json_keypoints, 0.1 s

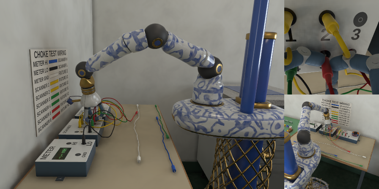R 598 38 869, -11 -23 -97, -40 -88 26, 6, tips 0 -19 133, 5 3 132, -7 4 132. Base. Camera 413 1010 1210, -3 -98 -21, -100 3 3
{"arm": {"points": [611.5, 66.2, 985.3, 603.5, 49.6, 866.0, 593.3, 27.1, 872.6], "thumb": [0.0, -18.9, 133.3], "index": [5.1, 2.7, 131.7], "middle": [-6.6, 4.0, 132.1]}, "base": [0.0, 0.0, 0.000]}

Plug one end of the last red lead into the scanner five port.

{"arm": {"points": [611.6, 66.3, 980.1, 602.4, 47.2, 861.5, 594.4, 29.6, 866.6], "thumb": [0.0, -8.9, 127.3], "index": [-5.9, -3.3, 123.6], "middle": [4.4, -2.0, 124.1]}, "base": [0.1, -0.1, 0.000]}
